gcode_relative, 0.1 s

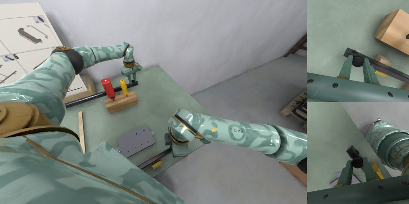R 305 40 93, 0 0 -100, -81 -59 0, 26. L 560 473 92, 0 0 -100, -95 30 0, 26. Base. Head 32 50. Camera 147 42 551, 54 34 -77, 53 -85 0

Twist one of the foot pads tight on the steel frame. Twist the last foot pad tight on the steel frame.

T1 G91 G1 X0.4 Y0.4 Z-0.1 A0.0 B0.0 C-5.5 S0.3
T2 G91 G1 X0.6 Y0.6 Z0.0 A0.0 B0.0 C-5.4 S0.4
